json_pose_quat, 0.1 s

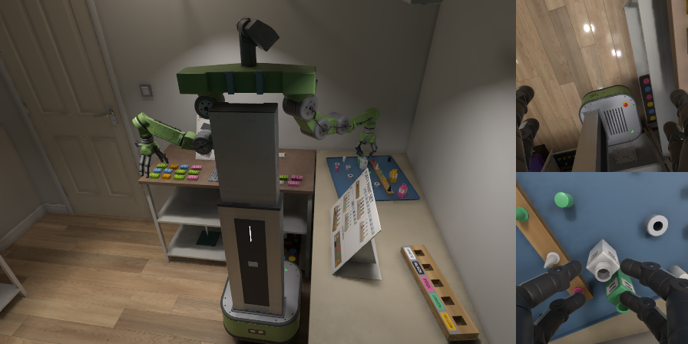R 534 -566 105, 5 -2 -100, 31 95 0, 36, tips 18 -26 147, 18 26 147, -18 26 147, -18 -25 146. L 78 543 231, 0 0 -100, 96 -30 0, 126, tips 18 74 147, 18 -74 147, -18 -74 147, -18 74 147. Base. Camera -1195 -269 1061, 83 17 -54, 17 -98 -5
{"right": {"position": [0.534, -0.566, 0.105], "rotation": [0.027, 0.156, 0.987, -0.004], "gripper": 0.036, "thumb": [0.018, -0.026, 0.147], "index": [0.018, 0.026, 0.147], "middle": [-0.018, 0.026, 0.147], "ring": [-0.018, -0.025, 0.146]}, "left": {"position": [0.078, 0.543, 0.231], "rotation": [0.001, -0.805, -0.593, -0.002], "gripper": 0.126, "thumb": [0.018, 0.074, 0.147], "index": [0.018, -0.074, 0.147], "middle": [-0.018, -0.074, 0.147], "ring": [-0.018, 0.074, 0.147]}, "base": [0.000, 0.000, 0.000]}

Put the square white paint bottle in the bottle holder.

{"right": {"position": [0.534, -0.566, 0.101], "index": [0.018, 0.025, 0.147]}, "left": {"rotation": [0.000, -0.805, -0.593, -0.001]}}
